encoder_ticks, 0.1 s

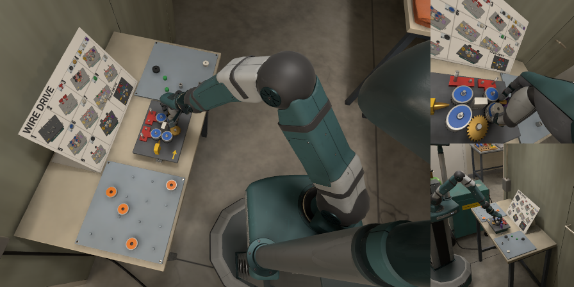R joints -49 40 110 -7 13, 421 448 957, -9 10 -99, 78 63 0, 20, tips 10 20 125, 15 67 125, 6 43 74. Torso joints 728. Base. Camera -62 329 1827, 39 -5 -92, -1 -100 5
1491,2502,3297,1968,2194,20,10,20,125,15,67,125,6,43,74,728,0,0,2048

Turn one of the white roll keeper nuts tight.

1477,2490,3321,1953,2198,13,17,28,124,15,68,125,6,43,73,728,0,0,2048
